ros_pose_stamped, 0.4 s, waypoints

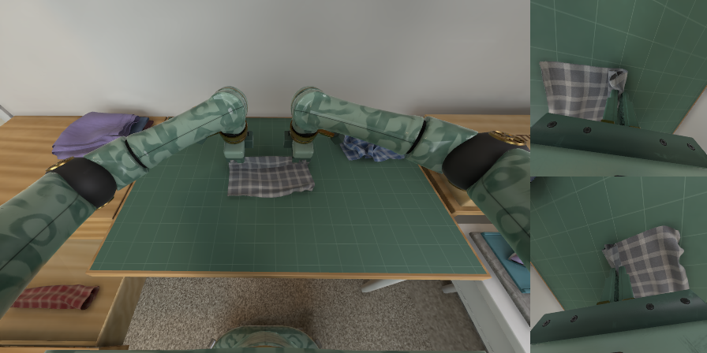R 597 -92 845, 25 0 -97, -97 0 -25, 3. L 597 77 845, 25 0 -97, 97 -1 25, 6. Base. Head 0 52. Camera 178 0 1281, 62 0 -78, 0 -100 0
right_pose: {position: {x: 0.5970, y: -0.0924, z: 0.8453}, orientation: {x: -0.701, y: 0.702, z: -0.087, w: 0.090}}
right_gripper: {position: 0.0034}
left_pose: {position: {x: 0.5966, y: 0.0770, z: 0.8451}, orientation: {x: 0.704, y: 0.699, z: 0.089, w: 0.090}}
left_gripper: {position: 0.0060}
base: {forward: 0.0000, left: 0.0000, turn_left: 0.000}
head: {pan: 0.002, tilt: 0.901}

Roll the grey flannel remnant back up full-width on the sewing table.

right_pose: {position: {x: 0.5868, y: -0.0925, z: 0.8383}, orientation: {x: -0.680, y: 0.681, z: -0.188, w: 0.193}}
right_gripper: {position: 0.0054}
left_pose: {position: {x: 0.5874, y: 0.0766, z: 0.8392}, orientation: {x: 0.683, y: 0.678, z: 0.191, w: 0.192}}
left_gripper: {position: 0.0000}
head: {pan: 0.002, tilt: 0.902}
